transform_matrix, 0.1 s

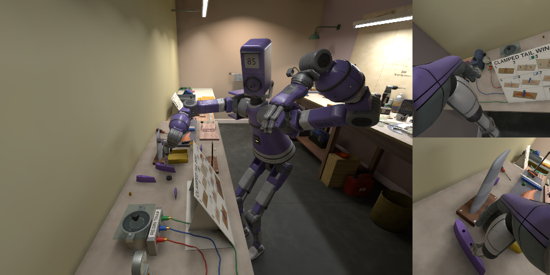R 573 -223 98, 21 -6 -98, -22 -98 1, 35, tips 15 22 124, 24 72 125, 6 72 125, -10 40 66. L 348 379 474, 0 0 -100, -100 0 0, 96, tips 15 12 123, 21 -106 124, 4 -106 125, -13 -107 122. Base. Camera 838 775 698, -44 -79 -42, -88 48 1
right matrix: 0.954 -0.217 0.208 0.573 -0.210 -0.976 -0.055 -0.223 0.215 0.009 -0.977 0.098; gripper: 0.035; thumb: 0.015 0.022 0.124; index: 0.024 0.072 0.125; middle: 0.006 0.072 0.125; ring: -0.010 0.040 0.066
left matrix: 0.001 -1.000 0.002 0.348 -1.000 -0.001 0.001 0.379 -0.001 -0.002 -1.000 0.474; gripper: 0.096; thumb: 0.015 0.012 0.123; index: 0.021 -0.106 0.124; middle: 0.004 -0.106 0.125; ring: -0.013 -0.107 0.122
base: 0.000 0.000 0.000

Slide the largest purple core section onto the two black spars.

right matrix: 0.891 -0.384 0.242 0.573 -0.367 -0.923 -0.113 -0.223 0.266 0.012 -0.964 0.097; index: 0.024 0.071 0.126; middle: 0.006 0.072 0.126; ring: -0.010 0.040 0.065
left matrix: 0.001 -1.000 0.005 0.348 -1.000 -0.001 0.000 0.379 0.000 -0.005 -1.000 0.474
